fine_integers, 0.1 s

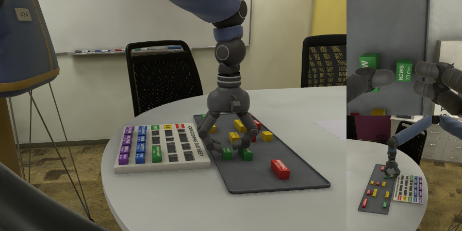R 807 -331 32, -1 1 -100, -100 -3 1, 27, tips 0 -26 158, 15 24 160, -15 24 160. Base. Camera 690 -1073 359, -4 96 -29, 100 3 -3
80740,-33124,3193,22517,-21902,-158,2730,0,-2566,15837,1517,2407,16011,-1517,2420,16000,0,0,0

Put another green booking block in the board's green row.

80727,-33136,2511,22525,-21914,-133,1714,0,-1966,15837,1517,1907,16011,-1517,1920,16000,0,0,-3
